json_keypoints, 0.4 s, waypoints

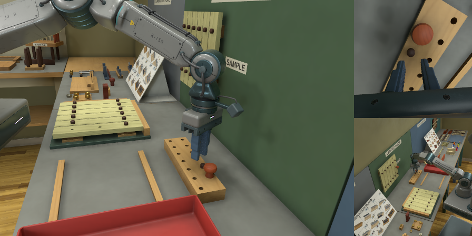R 714 -98 881, -1 -1 -100, -72 -70 1, 25. Base. Camera 581 -661 1212, 11 92 -38, 99 -10 5
{"arm": {"points": [715.0, -97.5, 1000.7, 730.6, -82.4, 880.5, 698.0, -113.9, 880.8]}, "base": [0.0, 0.0, 0.000]}

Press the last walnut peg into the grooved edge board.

{"arm": {"points": [724.7, -104.7, 1000.8, 741.7, -90.3, 880.7, 708.3, -121.1, 880.9]}}
